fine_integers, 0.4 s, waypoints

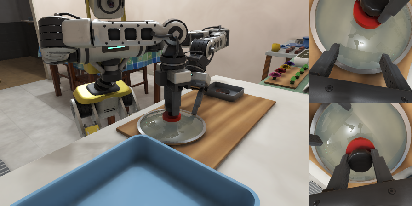R 495 -4 72, 0 0 -100, 99 -16 0, 36. L 464 65 40, 24 -53 -81, -91 -42 0, 70. Base. Camera 931 -342 339, -77 49 -42, 54 84 -1
49479,-409,7194,23894,20391,25,3590,46413,6461,3994,22856,-14598,7335,7042,0,0,0

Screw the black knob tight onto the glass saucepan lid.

49511,-392,6935,24057,20222,-4,5980,46486,6406,3520,22961,-14676,7131,7044,18,-19,-3
